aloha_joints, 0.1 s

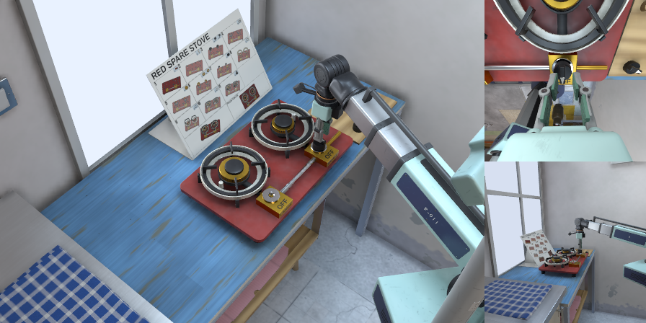R joints -24 102 81 81 0 -102 -21, 604 248 129, 0 0 -100, 71 -71 0, 26. Torso joints 536. Base. Camera -433 630 1241, 65 -9 -75, -14 -99 0
[-0.420, 1.783, 0.081, 0.081, 0.003, -1.784, -0.363, 0.27, 0.536, 0.000, 0.000, 0.000]

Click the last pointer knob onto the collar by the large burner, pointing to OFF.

[-0.342, 1.799, 0.088, 0.088, 0.002, -1.800, -0.727, 0.27, 0.536, 0.000, 0.000, 0.000]
